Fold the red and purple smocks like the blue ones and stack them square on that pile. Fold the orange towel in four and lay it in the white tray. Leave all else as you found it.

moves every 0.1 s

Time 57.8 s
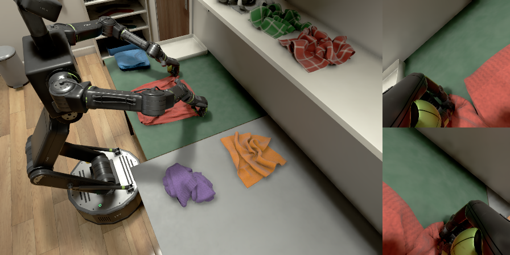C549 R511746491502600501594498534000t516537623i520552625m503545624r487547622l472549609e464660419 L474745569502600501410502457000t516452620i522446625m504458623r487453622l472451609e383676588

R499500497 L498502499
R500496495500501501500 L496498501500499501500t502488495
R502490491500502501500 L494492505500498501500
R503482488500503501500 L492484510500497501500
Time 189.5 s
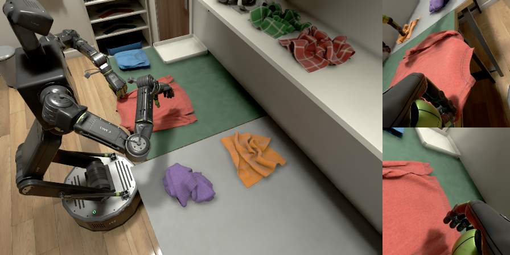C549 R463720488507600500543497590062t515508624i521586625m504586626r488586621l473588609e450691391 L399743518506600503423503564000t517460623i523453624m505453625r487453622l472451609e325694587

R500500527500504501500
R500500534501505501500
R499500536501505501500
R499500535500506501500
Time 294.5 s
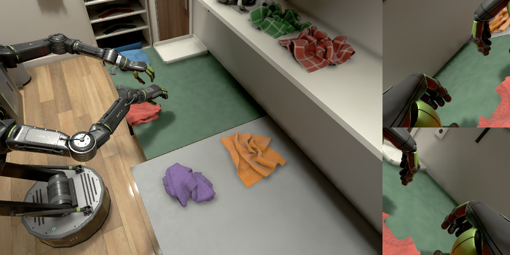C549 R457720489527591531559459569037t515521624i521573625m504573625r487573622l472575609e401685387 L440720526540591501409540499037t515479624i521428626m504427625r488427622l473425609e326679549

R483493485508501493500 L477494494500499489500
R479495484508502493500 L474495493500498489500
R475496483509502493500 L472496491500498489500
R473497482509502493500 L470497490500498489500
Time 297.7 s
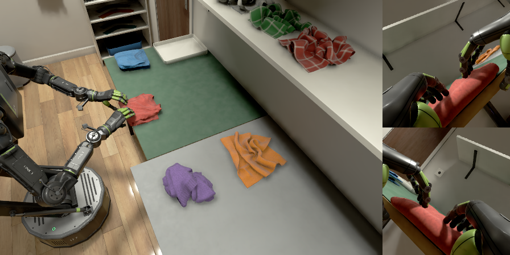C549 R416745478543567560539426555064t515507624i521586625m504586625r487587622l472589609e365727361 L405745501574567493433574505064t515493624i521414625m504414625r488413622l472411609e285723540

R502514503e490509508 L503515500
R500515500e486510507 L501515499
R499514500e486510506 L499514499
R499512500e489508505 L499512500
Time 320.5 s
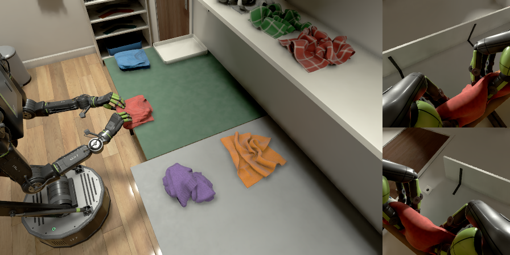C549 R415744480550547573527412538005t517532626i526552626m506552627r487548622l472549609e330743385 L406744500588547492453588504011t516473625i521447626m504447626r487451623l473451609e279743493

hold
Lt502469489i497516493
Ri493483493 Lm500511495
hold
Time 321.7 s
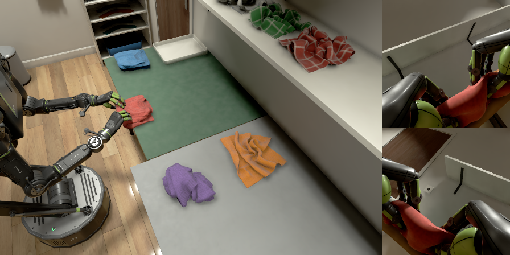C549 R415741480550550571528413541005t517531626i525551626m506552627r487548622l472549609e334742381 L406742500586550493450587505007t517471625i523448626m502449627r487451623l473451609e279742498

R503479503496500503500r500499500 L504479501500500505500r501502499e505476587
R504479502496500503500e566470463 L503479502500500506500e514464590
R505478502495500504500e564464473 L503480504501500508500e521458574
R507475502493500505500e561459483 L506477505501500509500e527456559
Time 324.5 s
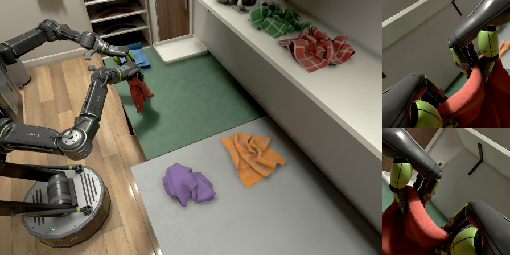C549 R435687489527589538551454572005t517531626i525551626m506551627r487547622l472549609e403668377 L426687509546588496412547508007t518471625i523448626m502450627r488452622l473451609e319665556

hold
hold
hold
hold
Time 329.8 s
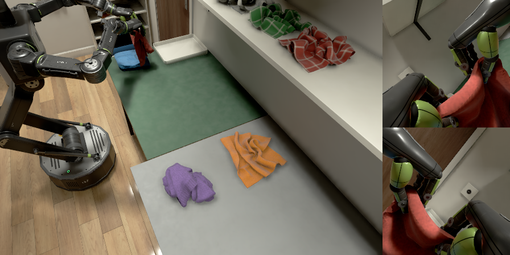C549 R426687589527589538551454573005t517531626i525551626m506551627r487547622l472549609e394668477 L417687608546588496412547508007t518471625i523448626m502450627r488452622l473451609e310665655

hold
hold
R502499507501501499500 L502499508500501498500
R504499514503502498500 L505499517500502497500
R505500522504503497500 L508501525499503495500
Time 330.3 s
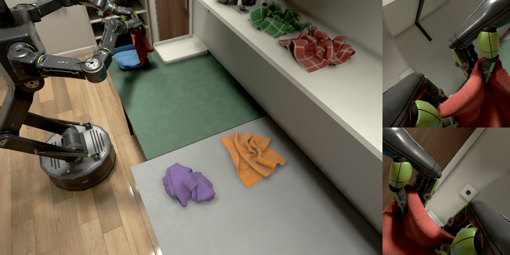C549 R427687592528588539551452571005t517531626i525551626m506551627r487547622l472549609e394669480 L418686611548588495413548509007t518471625i523448626m502450627r488452622l473451609e308665655

R506501525505504496500 L508501528499504493500
R504501524506504495500 L506501528499504492500
R502501519507503495500 L504502523499503492500
R500503512507503495500 L501503516499502492500
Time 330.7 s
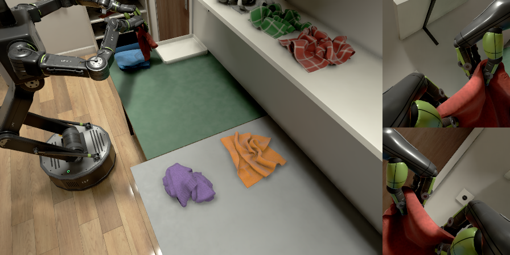C549 R429687602536582544551443564004t516531626i525551626m506551627r487547622l472549609e394674489 L422687622556582491419557513007t518470625i523448626m502450627r488452622l473451609e304667658

R498506507507503494500 L499505509498502492500
R495513503507502494500 L496513504498502491500t500468488
R493521500507501494500e493530497 L493522501499501491500
R490526498507500494500e491533495 L491527499499501491500
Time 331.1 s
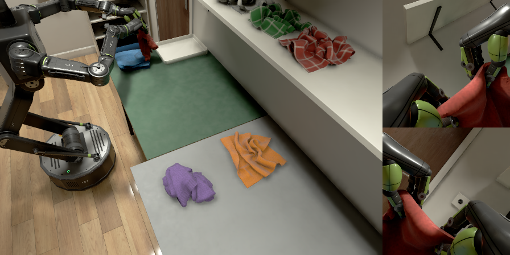C549 R428693604544574550548433557004t516532626i525551626m506551627r487547622l472549609e392685490 L421693625566574488427567514006t518470625i523448626m502449627r488452622l473451609e299677659

R489526497507500495500e488535495 L490526498498501492500
R487523496506500495500e487533495 L488524496498501493500
R485520495505500496500m499488494e488528495 L486520495499500493500
R483518494505500497500e488526494 L484519494499500494500
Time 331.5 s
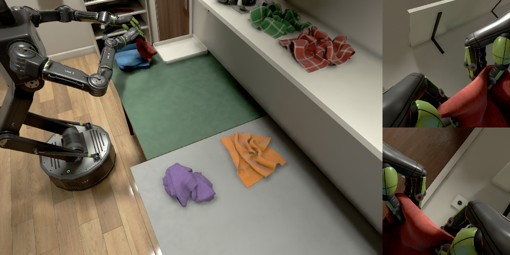C549 R423703603549567556543425550004t516532626i525551626m505551627r487547622l472549609e387698487 L416703624573566486435575513006t518470625i523447626m502449627r488452622l473451609e292694656

R483517494504500497500e487525494 L482517493499500495500
R482517493504500496500e486523494 L482517493499500495500
R482518493504500496500t502534487i494483493 L482517492499500495500
R482518493503500497500 L482517492499500495500m503512494
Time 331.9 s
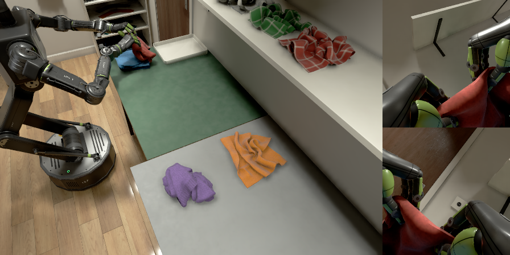C549 R416711601552560560539420546004t516532626i525551626m503551627r487547622l472549609e381709484 L408711622578561485441580511006t518470625i523447626m502449627r488452622l473451609e284707651

R483517494503500497500 L483517493499500495500
R483516494504500497500 L483516493499501495500m501512494
R482517494504499497500 L483516494499500496500
R482517494503500497500 L482516494499500496500
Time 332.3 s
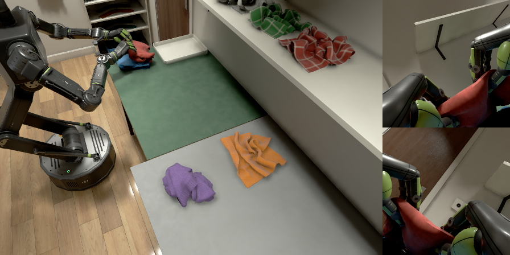C549 R408719599555555563536416542004t516532626i525551626m503551628r487547622l472549609e373718481 L401719620582555484446583510007t518470625i523447626m504449628r488452622l473451609e275717645

R482516493503500498500 L482516493499500496500
R482515492503500498500e485512493 L482515492500500496500
R482514492503500497500e486511494 L482514492500500496500
R483512493503500497500e487510495 L483512493499500497500
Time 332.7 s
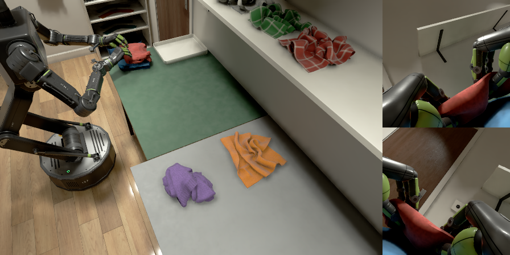C549 R400726596557550565533413538004t516532626i525551626m503551628r487547622l472549609e366724478 L393726617585550484451587510006t518470625i523447626m503449627r488452622l473451609e266724638

R485510494 L485510494499500497500
R489507496501500499500 L489507495
R492505497501500499500 L492505496500500499500
R495502498 L495502497
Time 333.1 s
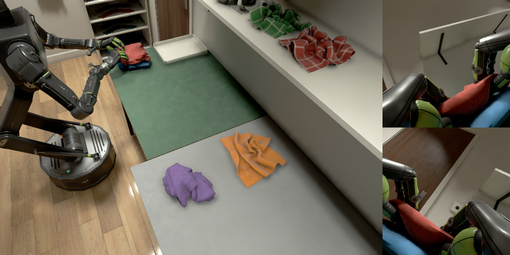C549 R395729594558547566531412536004t516532626i525551626m503551628r487548622l472549609e362727476 L388729615587547484454588509006t518469625i523447626m503448628r488452622l473451609e262727634

R498501498
hold
hold
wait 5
R498498498501499500500 L498499498
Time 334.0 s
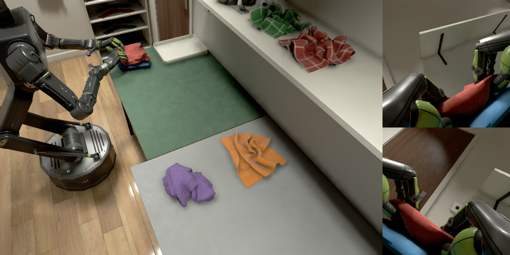C549 R395730594558547567531412536004t516532626i525551626m503551628r487548622l472549609e362727476 L388730615587547484454588509006t518469625i523447626m503448628r488452622l473451609e261727634

R496497497 L495498497500499500500
R495497496500498500500 L494497497
R495497497 L494497496499498500500
R496496497500498500500 L494496496
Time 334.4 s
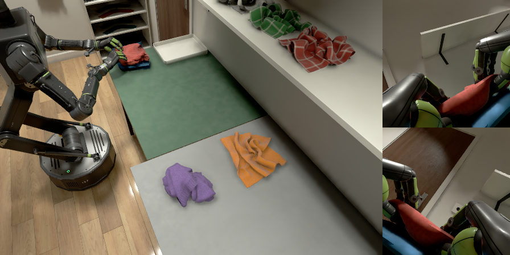C549 R393729593556547568530412536004t516532626i525551626m503551628r487548622l472549609e362727474 L386729614587547485453588507006t518469625i523447626m503448628r488452622l473451609e259728632

R496496497 L495496497500499500500
R497497498 L497497498
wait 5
L499498498
hold
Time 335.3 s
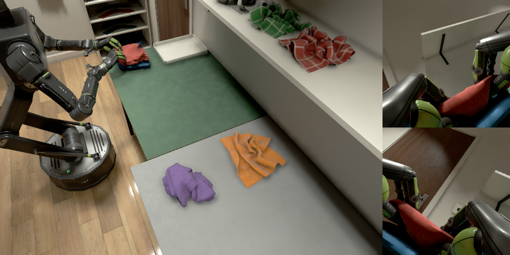C549 R393728592556547568530412536004t516532626i525551626m503551628r487547622l472549609e362726474 L385728613587547486453588508006t518469625i523447626m503448628r488452622l473451609e257729631

hold
L499499499
hold
Rt502529488i495486494m501491494r500502500l500502501 Lt500472490i497516494m502509495r500498500l499497500
R499498499t501513495i497499499m501505498r500509500l498512502 L499498499t498488496i498501499m501496498r500492500l497487502
R500497499t500493498i498515500m501515499r499519501l499523501 L499497499t497506499i499485500m500485499r500481501l499480501
R500497499t500486499i498522499m501519499r500521500l500524499 L499497499t497512499i499480499m500482498r500478500l500478500
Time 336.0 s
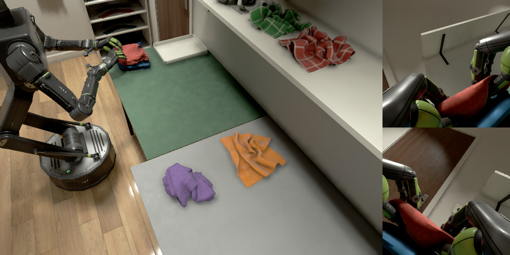C549 R393728592556547568530412536009t515533624i523557627m503558626r487557622l470561611e362726474 L384728613587547486453588507013t517469625i521442627m504441627r487443622l470440611e257729631

R499497499t500482500i498521499m501516498r501514499l502515498 L499497499t498515499i499479498m500484497r500485499
R499497499t500488500i498513499m500512499r501510499l502508499 L500497499t499511499i500488498m500488498r500490499l501492499
Rt500496500i499504500m500506500r500507500 L500498500i500497499m500494500r500494500l501495499
R500498499i500499500l500502500 L499498500m500498501r500496500
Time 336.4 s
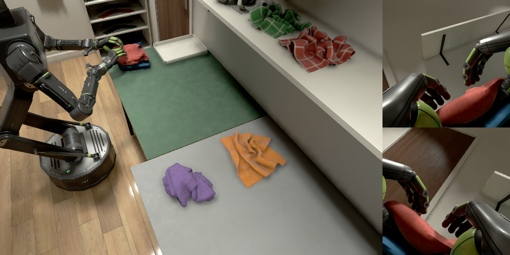C549 R392727592556547568530412536043t515518624i521577626m504575625r488574621l473577610e362726474 L385727613587547486454588507043t515481623i521423625m504424625r487426622l472424610e257728631

Rr500502500 L499498499t499504501
R499497500t500501500 L500498499
R499497500 L500498499t500502501
R500497499 L499497499
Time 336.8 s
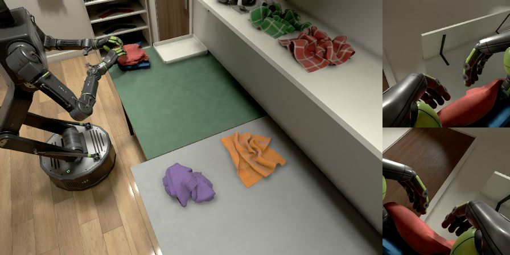C549 R392727593556547568530412536043t515518624i521575626m504576625r487576621l472578609e362726474 L384726613587547486453588507045t514484624i521424625m504424625r487424622l472422609e257728632

R500497499
Lt500499500
R499499499 Lt500497500
hold
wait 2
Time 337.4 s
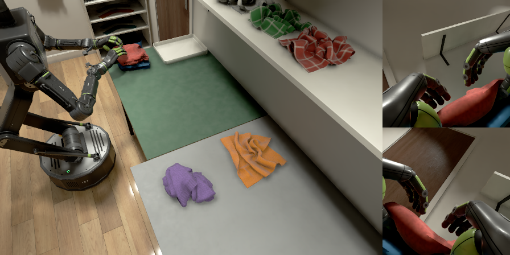C549 R393726592556547569530412536043t515518624i521575626m504576625r487576621l472578609e362726473 L384726613587547486453588507043t515483625i521424625m504424625r487424622l472422609e257728632

R496499498 L496499498
R492499496 L492499497
R487499493 L487498495
R484499492 L484498494
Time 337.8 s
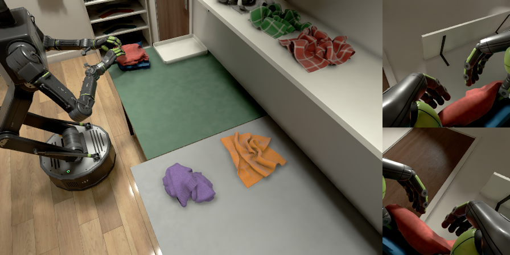C549 R389726591556547568530412537043t515518624i521575626m504576625r487576621l472578609e361727472 L381726612587547486453588507043t515482625i521424625m504424625r487424622l472422609e254728631

R483498491e496501493 L482499493
R483498491 L482499494
R484498491 L483498494
R485498491499500501500 L484497494500500501500
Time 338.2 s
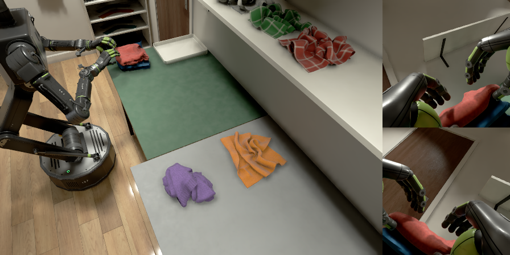C549 R382726587556547568530412536043t515518624i521575626m504576625r487576621l472578609e359728469 L373726610587547486453588508043t515482624i521424625m504424625r487424622l472422609e246728628

R487498492 L485497495500500502500
R488498493499500501500 L487497496
R491498494498500501500 L490498496501500501500
R494498495 L494498497501500501500
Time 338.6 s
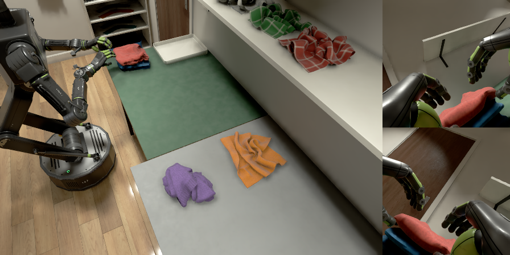C549 R377725584555550567531413538043t515518624i521575626m504576625r487576621l472578609e357728466 L368725608586549486451587508043t515482624i521424625m504424625r487424622l472422609e241726628

L497499499
hold
R500499500
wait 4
L501500500
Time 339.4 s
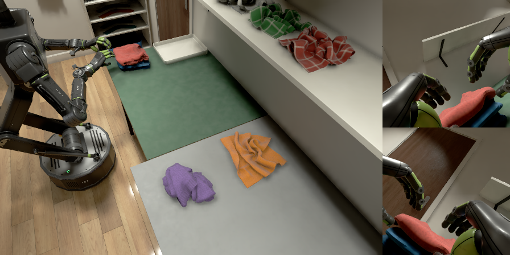C549 R376725584555550567531413539043t515518624i521575626m504576625r487576621l472578609e356728466 L367725608586550486451587508043t515482624i521424625m504424625r487424622l472422609e240726628

hold
hold
hold
R504493499498500502500t500489500i500512500m500511500r500512500l500511500 L502492500500498503500t500512500i500488501m500488500r500488500l500488500
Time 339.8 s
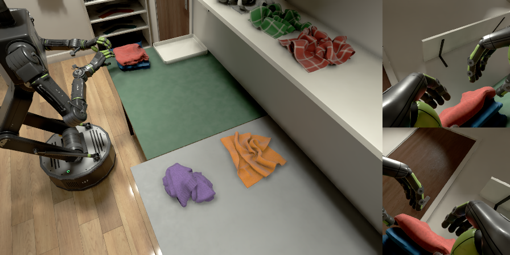C549 R376725584555551567532414539043t515518624i521576626m504576625r487576621l472578610e356728466 L367725608585550487450586508043t515482625i521424625m504424625r487424622l472422609e240726628

R509485498496500504500t500488500m500512500l501510500e516490501 L505485501501497506500
R514478497494500505500e524484503 L508478503501496509500i500491500m500491500
R517474497492500507500l500503499e528479505 L509474504501494511500
R516473497490500508500t500499500 L509473504502494512500
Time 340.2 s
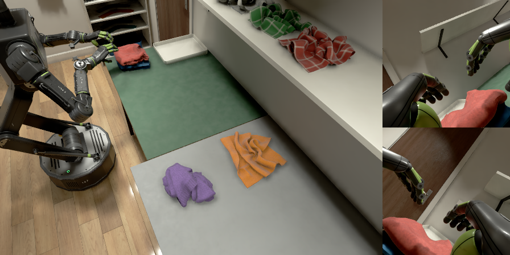C549 R382715583549562561539421548066t515506624i521587626m504587625r487588621l473589609e366722467 L370716610578562494438578505066t515494625i521413625m504413625r487412622l472410609e246725632

R515475496490500508500 L508475504501494512500e530493521
R513479496490500508500 L507479504501494512500e532492520
R512482495490500508500 L507482504501495513500e534492517
R511483495490501508500 L507484504500495513500e536491515
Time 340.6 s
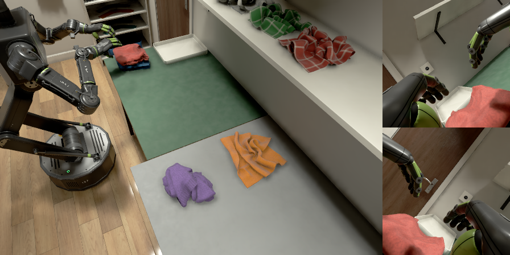C549 R388707581541576550548435559066t515506624i521587626m504588625r487588621l472590609e377711470 L373707612565576500424565500066t515494624i521413625m504413625r487412622l472410609e260722640

R511485495490502508500 L506485503500495513500e537490513
R510486496491502508500 L505485504500495513500e538489511
R510486496491503508500 L505486505500496513500
R510487495490503509500 L505487504500496513500
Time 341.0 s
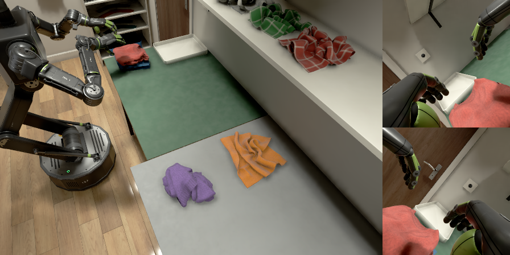C549 R393702578533587537558451565066t515506624i521587626m504588625r487588621l472590609e384701475 L375702614549587504413549493066t515494624i521413625m504413625r487412622l472410609e276717645

R509488495490504509500 L505487505499495513500
R508489496491505509500 L504489504499496513500
R508489496491505509500 L504490505499496513500
R507491495491505509500 L503491505499496513500
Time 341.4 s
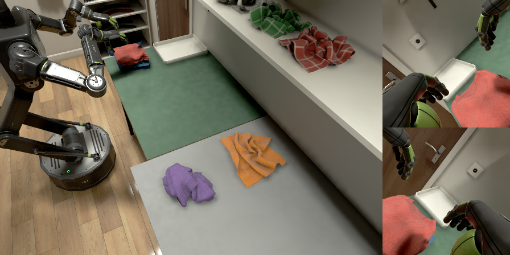C549 R396698576522595522568469567066t515506624i521587626m504588625r487588621l472590609e389693481 L377698617530595504406530486066t515494624i521413625m504413625r487412622l472410609e292710647

R507492495491506509500 L503492504498497512500
R505494495492505508500 L502494504498497511500
R504496496493505507500 L501495504499497510500
R503498497495504506500 L501497503499498508500
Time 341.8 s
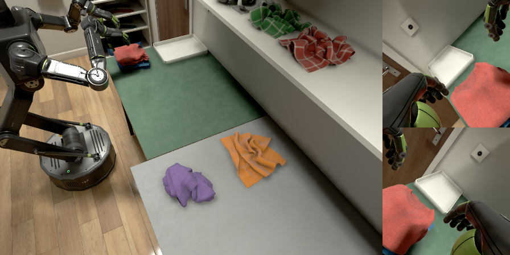C549 R398697574511599509576486564066t515506624i521587626m504588625r487588621l472590609e391688487 L377697618514599503403514482066t515494624i521413625m504413625r487412622l472410609e301704647

R501498497497503504500 L500498501499499505500
R500499498498501502500
hold
L499499500500500500500
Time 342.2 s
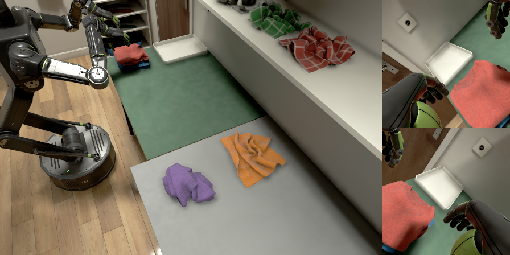C549 R399697573508599506577490563066t515506624i521587626m504588625r487588621l472590609e391687488 L377697619511599502402511481066t515494624i521413625m504413625r487412622l472410609e303702647

hold
hold
L500499499 B500497500
B499492500
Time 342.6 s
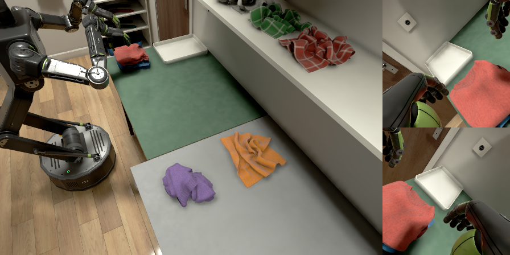C549 R399697573508599506577490563066t515506624i521587626m504588625r487588621l472590609e391687488 L378697619511599502402511481066t515494624i521413625m504413625r487412622l472410609e304702646

B499486500
B499480500
B499475500
B498470500
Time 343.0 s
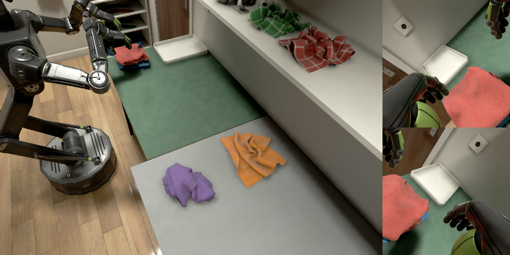C549 R403697564508599507577490563066t515506624i521587626m504588625r487588621l472590609e394687480 L381697609511599502402511481066t515494624i521413625m504413625r487412622l472410609e307702638

B497464500
B497459500
B497455500
B497451500
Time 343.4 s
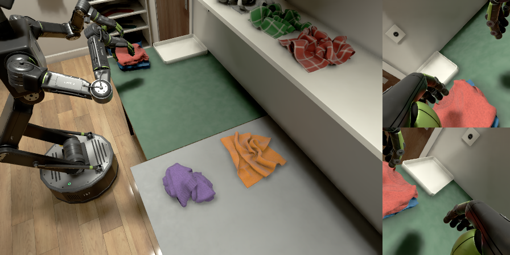C549 R409697546508599506577490563066t515506624i521587626m504588625r487588621l472590609e401687463 L388697592511599502402511481066t515494624i521413625m504413625r487412622l472410609e313702622

B497447501
B496444501
B496441500
B496438500
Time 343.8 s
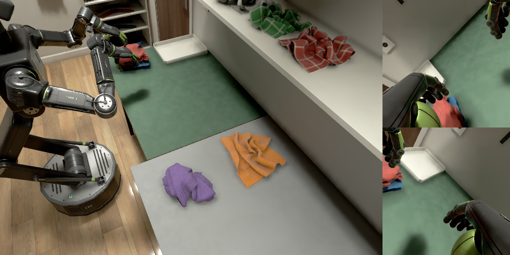C549 R418697523508599506577490563066t515506624i521587626m504588625r487588621l472590609e410687441 L397697568511599502402511481066t515494624i521413625m504413625r487412622l472410609e322702599

B496435500
B496433500
B495432500
B495431500
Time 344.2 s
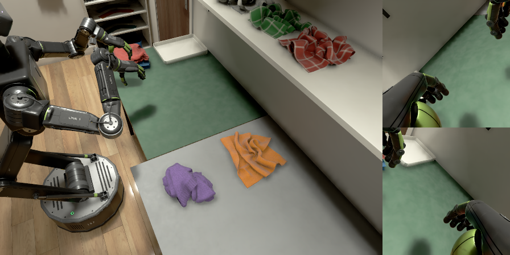C549 R430697495508599507577490563066t515506624i521587626m504588625r487588621l472590609e421687413 L408697540510599502402511481066t515494624i521413625m504413625r487412622l472410609e333702572

B496431500
B496430501
R500499499 B495431501
B495432500
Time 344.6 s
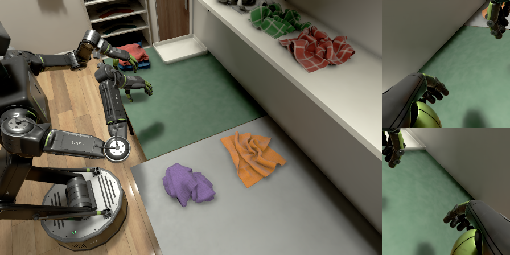C549 R441697466508599507577490563066t515506624i521587626m504588625r487588621l472590609e432687385 L420697512510599502402511481066t515494624i521413625m504413625r487412622l472410609e344702543

B496434500
B496435500
B496438500
B496441500
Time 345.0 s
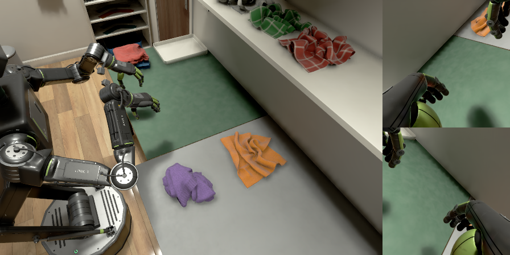C549 R452697440508599507577490563066t515506624i521587626m504588625r487588621l472590609e443687358 L430697485510599502402511481066t515494624i521413625m504413625r487412622l472410609e355702516

B496444500
B497447500
B497451501
B497455501
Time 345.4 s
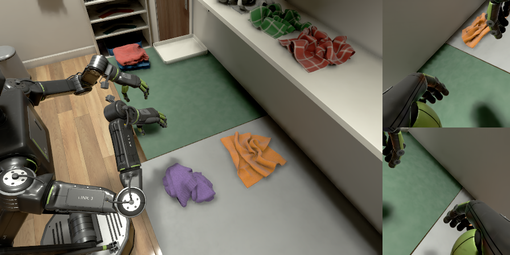C549 R460697419508599507577490563066t515506624i521587626m504588625r487588621l472590609e452687336 L439697464510599502403511480066t515494624i521413625m504413625r487412622l472410609e363702494

B497460500
B498465500
L498499501500500500500 B498470500
B498476500
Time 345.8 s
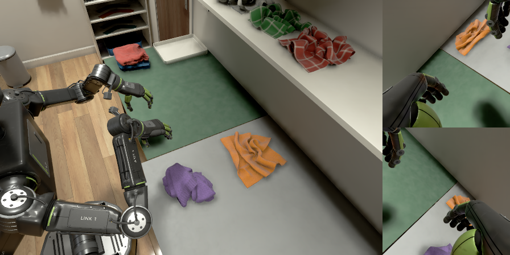C549 R466697405508599507577490563066t515506624i521587626m504588625r487588621l472590609e458687321 L444696450510599502402511480066t515494624i521413625m504413625r487412622l472410609e369702479

B499481500
B499486500
B499492500
hold
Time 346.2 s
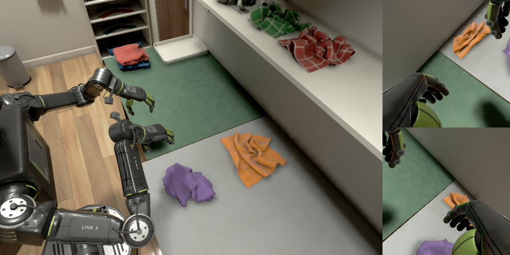C549 R467697400508599507577490563066t515506624i521587626m504588625r487588621l472590609e460687315 L446696445510599502402511481066t515494624i521413625m504413625r487412622l472410609e372702473

hold
hold
hold
hold
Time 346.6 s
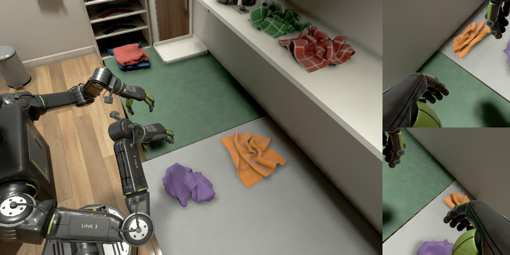C549 R467697401508599507577490563066t515506624i521587626m504588625r487588621l472590609e460687315 L446697446510599502403511480066t515494624i521413625m504413625r487412622l472410609e372702473

R507500493500501500500t500502500i500499500m500498500r500497500l500498501 L500498499500502499500
R516502488499503501500t500511500i500490500m500489500r500489500l500494500 L500497501500503498500
R525506483498505503500l500489500 L500496502501505497500
R531509479498506503500t500504500i500496500m500495500r500495500l500494500 L500496502501507496500
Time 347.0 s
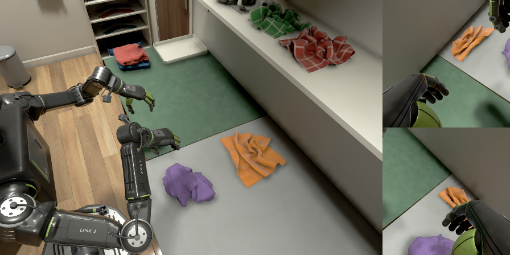C549 R476699395505600504580493559048t515515625i521579626m504578625r487578622l472581609e460687311 L446696446514599502402514487066t515494624i521413625m504413625r487412622l472410609e370703474

R533512478498506503500t500503500i500497500m500497500r500498500l500496500 L501495501500509496500
R531514479498506504500t500504499i500496499 L500495500500509495500
R529516482497506504500t500502500i500497500 L499495500500509495500
R528519483497506504500t500507499i500495499m500497499 L499495499500510494500
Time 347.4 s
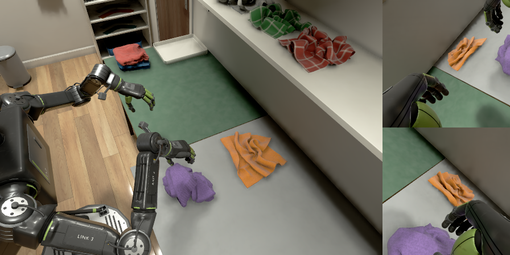C549 R489706386499600500586501552043t515518624i521576625m504576625r487577622l472579609e459688304 L447694447521598500402521501066t515494624i521413625m504413625r487412622l472410609e366703475

R526523485497506505500t500499500i500501500m500500499 L500495498500510493500
R525526486497506505500m500501500 L500496496499510494500
R522527487497505505500 L501496494499510494500
R517524490497504504500 L501496494499509494500
